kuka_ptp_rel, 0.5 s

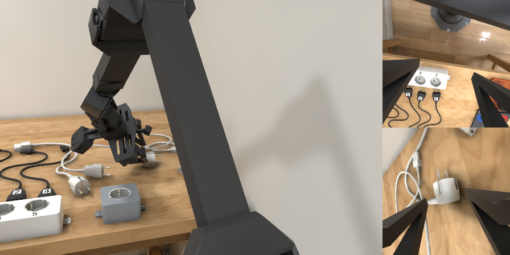R joints 16 38 84 -52 45 -36, 629 -423 48, 50 -44 -75, -84 -6 -53, 47. L joints 64 39 38 2 104 65, 285 -3 220, -3 0 -100, -1 100 0, 66. Camera -122 -383 369, 92 -20 -33, -20 -98 2

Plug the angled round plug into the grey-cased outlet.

R: PTP_REL {A1 -0.66, A2 4.07, A3 -3.40, A4 -0.03, A5 -0.13, A6 0.00}
